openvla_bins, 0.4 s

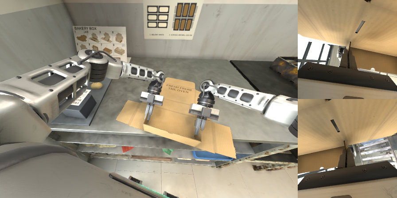R 221 150 451, -25 97 -2, 95 24 -21, 2. L -7 92 501, -24 97 -2, 95 23 -21, 2. Base. Head 19 49. Camera 479, 0 -66 -75

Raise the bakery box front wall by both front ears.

125 134 132 94 120 136 51 125 134 134 93 120 137 60 128 128 128 128 128
